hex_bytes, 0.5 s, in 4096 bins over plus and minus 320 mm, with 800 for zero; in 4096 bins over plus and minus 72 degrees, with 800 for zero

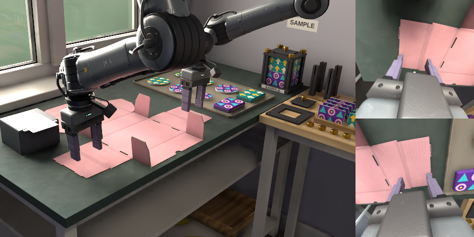R 71 534 1328, -5 100 -6, 64 8 76, 60. L -211 534 997, 5 100 6, 64 -8 76, 60. Base. Camera 1330, 2 40 92, 100 -4 0

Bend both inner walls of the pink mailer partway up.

8658858BB7E17FB7FF5D68627728BB81D8048025C3800800800
